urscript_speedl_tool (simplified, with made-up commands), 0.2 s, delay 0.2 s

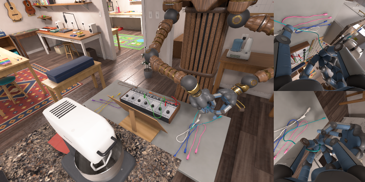R 391 654 656, 56 82 14, 73 -41 -55, 4, tips 0 -10 178, 13 0 178, 0 13 179, -11 0 178. L 405 677 660, -79 58 -20, 24 0 -97, 4, tips 0 12 163, 117 0 177, 0 -12 163, -116 0 177. Base. Camera 879, -5 59 80, 100 9 0

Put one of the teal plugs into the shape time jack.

right: speedl(in_tool([0.000, 0.000, 0.000, 0.00, 0.00, 0.00]), a=5)
right: rq_move(255)
right: set_thumb([0.000, 0.000, 0.000])
right: set_index([0.000, 0.000, 0.000])
right: set_middle([0.000, 0.000, 0.000])
right: set_ring([0.000, 0.000, 0.000])
left: speedl(in_tool([0.000, 0.000, 0.000, 0.00, 0.00, 0.00]), a=5)
left: rq_move(213)
left: set_thumb([0.000, 0.100, 0.080])
left: set_index([-0.017, 0.000, 0.007])
left: set_middle([0.000, -0.163, 0.140])
left: set_ring([0.015, 0.000, 0.008])
set_base([0.000, 0.000, 0.00])
